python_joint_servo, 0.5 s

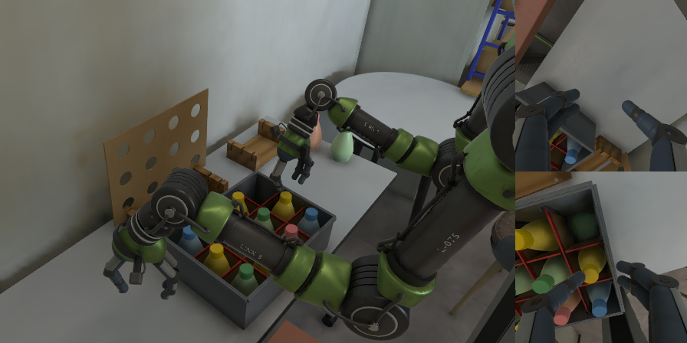R joints -6 0 111 -147 91 -56, 471 -120 159, -2 -4 -100, -36 -93 4, 44, tips 0 -31 146, 12 30 147, -12 30 146. L joints 11 9 105 -12 -75 -163, 559 340 185, 0 0 -100, 87 49 0, 60, tips 0 39 146, 12 -38 147, -12 -38 146. Torso joints 676. Base. Camera 170 751 898, 32 -72 -62, -88 -47 8
right.servo_j([-0.113, -0.001, 1.939, -2.565, 1.596, -0.974])
right.gripper.move(0.044)
right.move_thumb(0.000, -0.031, 0.146)
right.move_index(0.012, 0.030, 0.147)
right.move_middle(-0.012, 0.030, 0.146)
left.servo_j([0.200, 0.152, 1.829, -0.201, -1.311, -2.850])
left.gripper.move(0.060)
left.move_thumb(0.000, 0.039, 0.146)
left.move_index(0.012, -0.038, 0.147)
left.move_middle(-0.012, -0.038, 0.146)
torso.move(0.676)
base.move(0.000, 0.000, 0.000)

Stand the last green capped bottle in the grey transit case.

right.servo_j([0.348, -0.027, 1.990, -2.506, 1.681, -1.067])
right.move_middle(-0.012, 0.029, 0.146)
left.servo_j([0.200, 0.152, 1.827, -0.202, -1.310, -2.850])
left.move_middle(-0.012, -0.038, 0.147)
